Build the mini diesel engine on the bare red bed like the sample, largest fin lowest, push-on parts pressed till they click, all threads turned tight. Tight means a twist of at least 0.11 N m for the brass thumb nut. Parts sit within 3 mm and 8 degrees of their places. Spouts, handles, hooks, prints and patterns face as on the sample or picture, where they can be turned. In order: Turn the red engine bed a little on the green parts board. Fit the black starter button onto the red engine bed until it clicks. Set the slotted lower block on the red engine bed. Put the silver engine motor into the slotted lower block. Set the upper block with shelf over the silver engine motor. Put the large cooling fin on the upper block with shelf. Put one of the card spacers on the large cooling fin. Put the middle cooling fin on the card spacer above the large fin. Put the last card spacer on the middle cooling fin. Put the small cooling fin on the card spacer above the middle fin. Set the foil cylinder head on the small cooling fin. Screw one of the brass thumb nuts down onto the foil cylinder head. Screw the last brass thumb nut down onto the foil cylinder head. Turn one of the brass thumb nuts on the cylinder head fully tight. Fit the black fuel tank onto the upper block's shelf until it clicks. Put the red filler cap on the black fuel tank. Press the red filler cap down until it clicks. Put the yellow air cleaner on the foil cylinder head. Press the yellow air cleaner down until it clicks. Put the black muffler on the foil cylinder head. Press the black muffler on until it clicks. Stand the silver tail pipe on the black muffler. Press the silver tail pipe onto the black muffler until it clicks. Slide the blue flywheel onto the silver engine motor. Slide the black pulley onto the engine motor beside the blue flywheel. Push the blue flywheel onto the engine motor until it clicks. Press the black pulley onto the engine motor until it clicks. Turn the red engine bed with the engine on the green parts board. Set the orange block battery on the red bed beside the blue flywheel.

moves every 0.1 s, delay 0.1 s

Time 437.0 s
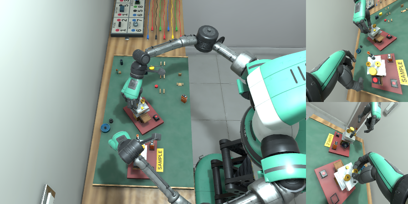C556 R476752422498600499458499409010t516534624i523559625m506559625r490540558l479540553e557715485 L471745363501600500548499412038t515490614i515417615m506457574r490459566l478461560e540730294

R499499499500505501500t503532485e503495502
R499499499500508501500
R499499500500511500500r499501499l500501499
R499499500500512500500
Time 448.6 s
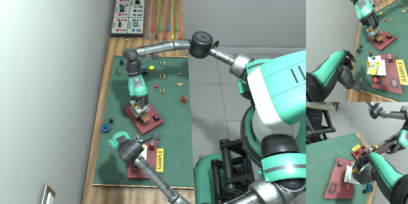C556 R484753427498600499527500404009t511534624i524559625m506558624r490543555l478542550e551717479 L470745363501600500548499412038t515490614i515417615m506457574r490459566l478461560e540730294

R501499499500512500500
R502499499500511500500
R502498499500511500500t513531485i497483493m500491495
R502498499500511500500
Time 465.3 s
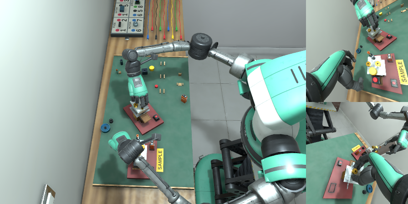C556 R484753427498600499537499407022t515528625i523565626m506565625r490541563l478540558e548718474 L471745362501600500548499412038t515490614i515417615m506457574r490459566l478461560e540730294

R500500500500477500500r500500502
R500499499500481500500r500500502
R501499499500490500500l501499501
Rr500499501
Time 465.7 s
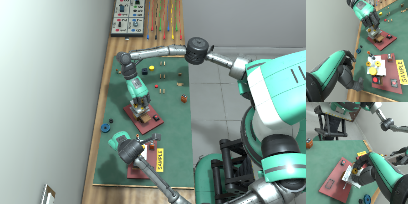C556 R484753427499600498561499421023t515528625i523565626m506566625r490541565l478540559e544717467 L471745362501600500548499412038t515490614i515417615m506457574r490459566l478461560e540730294

hold
R500500501
hold
hold
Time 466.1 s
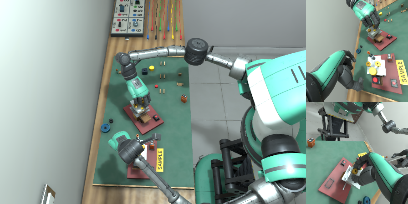C556 R484753427499600498561499421023t515528625i523565626m506566625r490540566l479539560e544717467 L471745363501600500548499412038t515490614i515417615m506457574r490459566l478461560e540730294

hold
Rt500504500i501496500m500497500
Rt500506500i501494500m500495500
Rt500506500i500493500
Rt500501500i500495500m500495500
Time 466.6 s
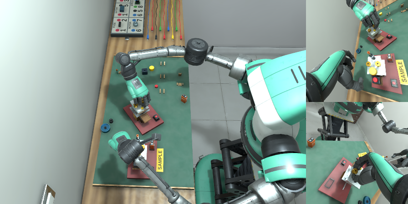C556 R484753427499600498561499421016t515531625i524562626m506562625r490540566l479539560e544717467 L471745363501600500548499412038t515490614i515417615m506457574r490459566l478461560e540730294

Rt501507498i499495498m500498499
Rt502519493i498490496m500493497r500500498l500500498
Rt503530487i497485494m499489494r500500497
Rt504533485i497483493m499488494r500500497l501500497
Ri496482493m499488494r500500497
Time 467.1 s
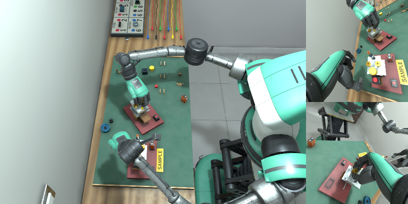C556 R484753427499600498561499421011t515534624i524560626m506558624r490540564l479539558e544717467 L470745363501600500548499412038t515490614i515417615m506457574r490459566l478461560e540730294

Rt503531486r500500497l501501497
Rr500500497
Rr500500497l500500498
Ri498481492r500501497l500500498
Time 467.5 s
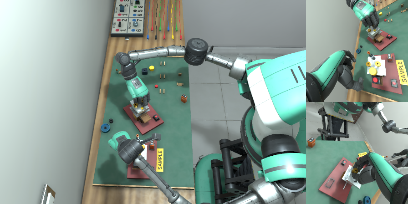C556 R484753427499600498561499421010t515534624i523560626m505558624r490540560l479540555e544717467 L471745363501600500548499412038t515490614i515417615m506457574r490459566l478461560e540730294

hold
R500499499500501500500r500501498l500501498
R501499499500502500500
R501499499500503500500
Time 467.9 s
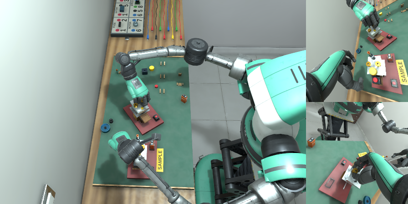C556 R483753427499600498560499420009t515534624i525560626m505556623r490541557l479540553e544717467 L470745363501600500548499412038t515490614i515417615m506457574r490459566l478461560e540730294

R501499499500506500500m501492496r499501499l500501499
R501499499500509500500
R502499500500511500500
R502499500500512500500t509529487r500502499l500501499
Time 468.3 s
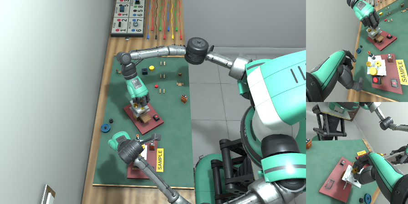C556 R483753427499600498553499415007t510536623i526559625m506556623r490542556l478541552e546718470 L470746362501600500548499412038t515490614i515417615m506457574r490459566l478461560e540730294

R502499500500511500500
R502498500500511500500e508498512
R501499499500511500500t512529487i495482492
R501499500500511500500
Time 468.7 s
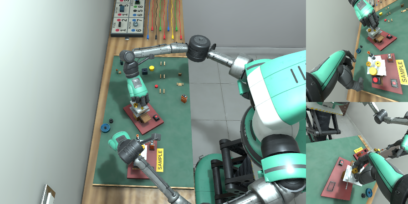C556 R483753427499600499538499408006t508536623i526559625m506556623r490543556l478542551e549718475 L470746363501600500548499412038t515490614i515417615m506457574r490459566l478461560e540730294

R502498500500507500500t514529487i494482492
hold
Rt516528487
hold
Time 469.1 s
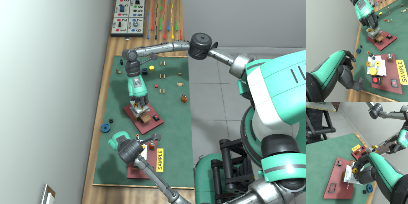C556 R483753427499600499531499405007t509536623i522560626m506556623r490543556l478542551e550718476 L470746363501600500548499412038t515490614i515417615m506457574r490459566l478461560e540730294

R502499500
R503499500500502500500
R504499500500505500500t514530486i499479491m499495498
R504499501500507500500
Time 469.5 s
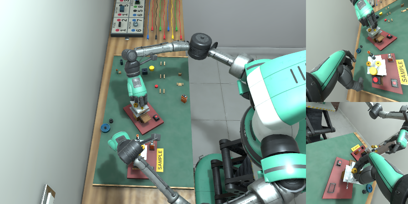C556 R483753427499600498529499404006t511536623i521560626m506553622r490543556l478542551e550718477 L470746362501600500548499412038t515490614i515417615m506457574r490459566l478461560e540730294

R504499501500508500500m500498499
R505499500500509500500t514528487i495481492m500502501
R505499500500509500500t515525489i494482493m501504502
R505499500500508500500t515524490i495481492
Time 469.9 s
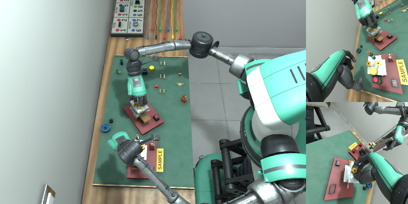C556 R483753427498600498518499402005t511537623i525560626m505552622r490543556l478542551e553719480 L470746362501600500548499412038t515490614i515417615m506457574r490459566l478461560e540730294

R505499500501508499500t516523490
R505499500501507499500i496481492
Rt516521491
R506499499500502500500t516520492
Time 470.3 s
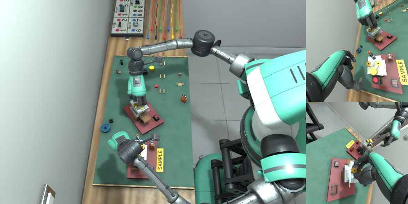C556 R483753427498600499508499400006t510537623i525560626m506554623r490543556l478542551e554719482 L470746362501600500548499412038t515490614i515417615m506457574r490459566l478461560e540730294

Rt517522491
Rt518525489i497480492m500499500
R502498500500500500500t518526488
Ri497480491
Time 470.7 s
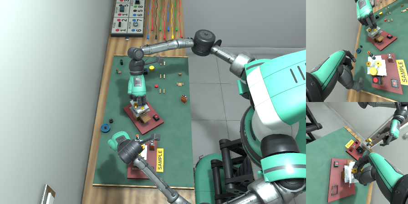C556 R483753427498600499507499400006t510536623i524560626m506554623r490543556l478542551e554719482 L470746363501600500548499412038t515490614i515417615m506457574r490459566l478461560e540730294

Rt517525489m499495497
hold
R502499500500500500500i494479490
hold
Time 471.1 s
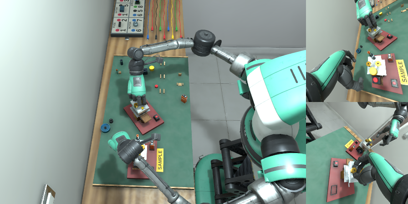C556 R482753427498600499507499400004t513536623i526560626m505549620r490543556l478542551e554719482 L470746363501600500548499412038t515490614i515417615m506457574r490459566l478461560e540730294

hold
hold
R501499500
hold
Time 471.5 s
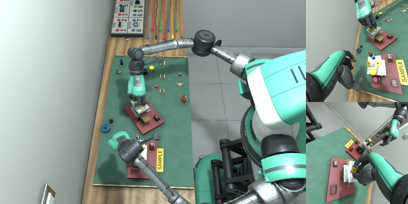C556 R482753427498600498507499400004t515536624i525561626m505549620r490543556l478542551e554719482 L470746363501600500548499412038t515490614i515417615m506457574r490459566l478461560e540730294

hold
hold
Rt511522491i495479492
Rt505510497i497490497
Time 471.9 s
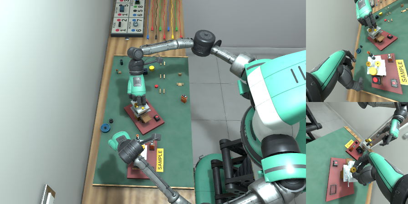C556 R482753427498600498507499400004t516536624i525561626m505549620r490543556l478542551e554719482 L470746363501600500548499412038t515490614i515417615m506457574r490459566l478461560e540730294

Rt499500500i501500500
Rt499499500i501501500m500501500
Rt500499499i501502499m500503500
Rt501498499i500502499m500504500
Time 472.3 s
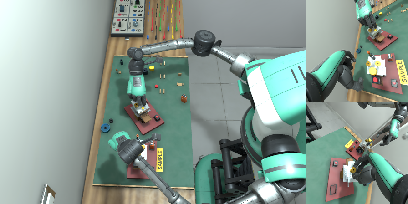C556 R482753427498600498507499400008t515534624i525563626m505549620r490543556l478542551e554719482 L471745363501600500548499412038t515490614i515417615m506457574r490459566l478461560e540730294

Rt501497500i500503500m500505501
Rt500494500i499504500m500510503r500498504l501498503
Rt499495501i499502500m501513505r500499503l500499503
Rt499497501i499500500m501515506r500498507l501498505
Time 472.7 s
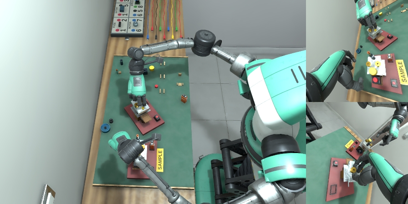C556 R483753427498600499507499400017t516529624i525567625m505555621r490542558l478541552e554719482 L471745363501600500548499412038t515490614i515417615m506457574r490459566l478461560e540730294

Rm501515505r500499504l500499503
Rm501512503l500500502
Ri500499500r500500502l500500502
Rm501502501r500500502
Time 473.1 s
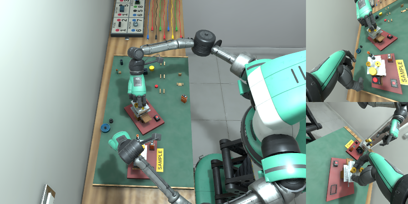C556 R482753427498600499507499400027t515527625i524566626m507572626r490541562l478540556e554719482 L471745362501600500548499412038t515490614i515417615m506457574r490459566l478461560e540730294

Rm500496500r500500502
Rm499493499r500500502l501500502
hold
Rm499496499
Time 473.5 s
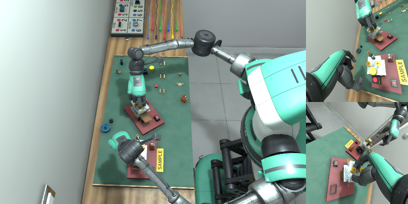C556 R483753427498600499507499400025t515527625i524566626m507569626r490541565l478540559e554719482 L471745363501600500548499412038t515490614i515417615m506457574r490459566l478461560e540730294

R503500500m500497499r500499501l500499501
R508500500501500499500m500497498
R510500500501498499500
R508499500501495499500m500500499
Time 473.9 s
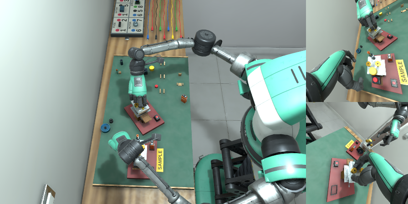C556 R484753427498600499507499400023t515527625i524566626m506565625r490540566l478539560e555719483 L471745363501600500548499412038t515490614i515417615m506457574r490459566l478461560e540730294

R505499500500488499500m500501501
R502500499500479499500
R500500500500473500500
R499500500500472500500
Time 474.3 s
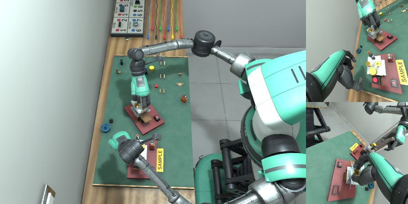C556 R486753427499600499528500404023t515528625i524566626m506566625r490540566l478539560e551719478 L471745363501600500548499412038t515490614i515417615m506457574r490459566l478461560e540730294

R500499500500475500500
R500499500500481500500e487495481
R500499500500488500500
hold
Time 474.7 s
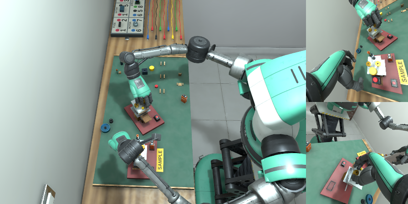C556 R486753427499600499557500418023t515528625i524566626m506566626r490540566l478539560e546718471 L471745362501600500548499412038t515490614i515417615m506457574r490459566l478461560e540730294

hold
hold
hold
Rt500505500i500496500m500496500
R500500499501500500500t500506500i500494500m500494500
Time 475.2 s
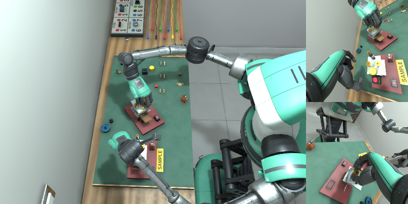C556 R486753427499600499559500419022t515528625i524565626m506565626r490540566l478539560e546718470 L471745363501600500548499412038t515490614i515417615m506457574r490459566l478461560e540730294

Rt500501500i500494500
R501500499i500495500m500494500
R501500500t500510497i499497498m500497498r500500499l501500499
R501500500500501500500t501520494i498494497m500494496r500500497l501500497
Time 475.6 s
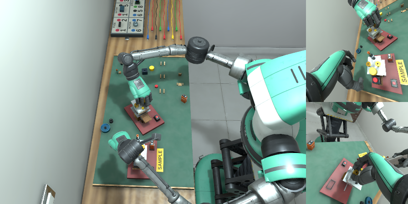C556 R486753427499600500559500419015t515529625i524558625m506559626r490540566l479539560e546718470 L471745363501600500548499412038t515490614i515417615m506457574r490459566l478461560e540730294

Rt502521493
Rt501520494i499496499m499493497r500500497l501500497
R501499499500501500500t501521493i499494498m499490496r500500497l501501497
R501499498500503500500t501523491i499493497m499489495r500500497
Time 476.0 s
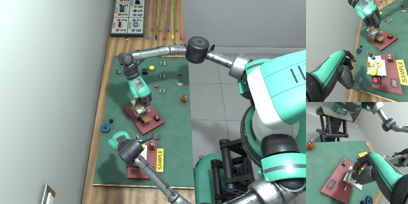C556 R486753427499600500558500418010t516533624i523556624m506560625r490540562l479539556e546718471 L470745363501600500548499412038t515490614i515417615m506457574r490459566l478461560e540730294

R501499498500506500500t501526490i499492497m500487494r500500497l500500498
R501499498499509500500t502529487i499491496m500486493r500500497l500500498
R501499498499510500500t502529488l500500498
R501499498500510500500i499493497r500501498l500501498
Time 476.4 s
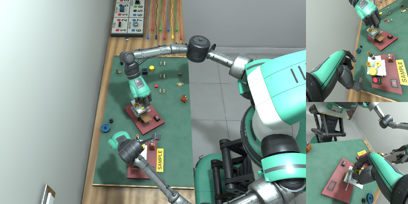C556 R486753427500600499548500413009t516533624i523553623m507560625r490540559l479539553e548719474 L470745363501600500548499412038t515490614i515417615m506457574r490459566l478461560e540730294

R501499498500510500500
R500499498500510500500
R500499498500510500500t503529487i498495498r499501499l500501499
R501499498500510501500
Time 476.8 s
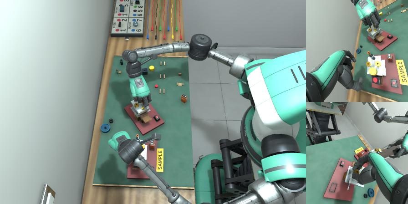C556 R486753427500600500536500407009t514533624i523553623m508561625r490541557l479540552e550719477 L471745363501600500548499412038t515490614i515417615m506457574r490459566l478461560e540730294

R501499498500510501500
R500499498499509500500i499494497m497484492r500501499l500501499e507497508
R499499498499506500500
Rt499524489i499493497m498485493r500502499
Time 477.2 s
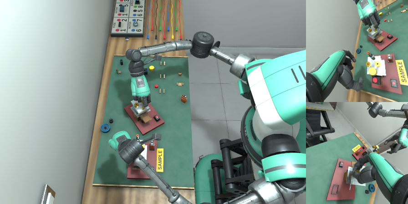C556 R487753427500600499525499403000t522547619i523554623m505558624r490542556l478542551e552719480 L471745363501600500548500412038t515490614i515417615m506457574r490459566l478461560e541730294

Rt497515493m500488494
Rm501489495
R497499502
R498499502t495506498i499492497m500493497r500499502l500499501
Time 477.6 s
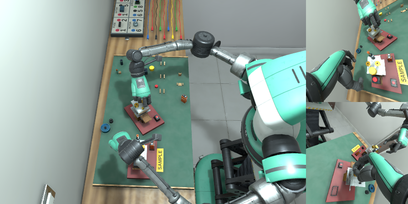C556 R487753426500600499525500403000t522550619i523557624m507556624r490543556l478542550e552719480 L471745362501600500548500412038t515490614i515417615m506457574r490459566l478461560e541730294

R499499502t494493503i500499500m499500500r500499504l501499503
R500499501t493484505i500504501m500505501r500497507l501498508
R501499502t493483505m500506501r500498508l501498505
R500497502t493482505r500499505l500499502
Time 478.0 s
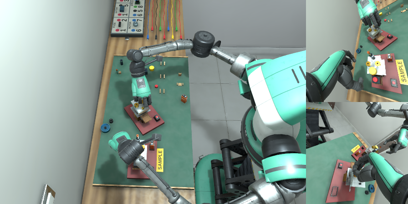C556 R488753426500600499525500403001t521545621i524561625m506560625r490540563l479540557e553719481 L471745362501600500548500412038t515490614i515417615m506457574r490459566l478461560e541730294

R498496503t492481505m500502501r500500502l500500502
R497493502t491483503r500500501l500500502
R498491500t493490501r500500501
R500490499t499500500l500500501
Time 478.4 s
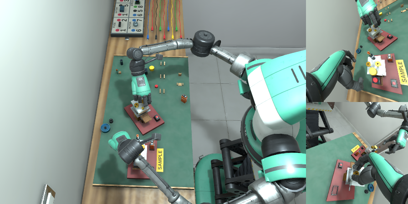C556 R487751427499600499525500403021t512526625i524561626m506562626r490540566l478539559e553718481 L470746363501600500548499412038t515490614i515417615m506457574r490459566l478461560e540730294

R500491500t502505500
R500494500t503507499
Rl501500501
hold
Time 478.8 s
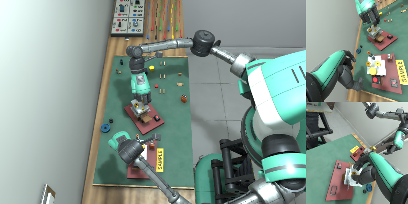C556 R487748427499600499525500403015t514532624i524561626m506562626r490540566l479539559e552717480 L471745363501600500548499412038t515490614i515417615m506457574r490459566l478461560e541730294

hold
R499499500500493500500t501495500i500505500m500504500
R498499501500486500500
R497499500500483500500t500496500
R496500500500482500500
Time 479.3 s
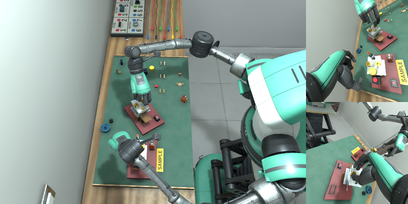C556 R487748427499600499536499407023t515528624i524566626m506566626r490540566l479539560e549717476 L471745363501600500548499412038t515490614i515417615m506457574r490459566l478461560e541730294

R496499501500482500500
R497499501500483500500
R499499500501489500500
hold
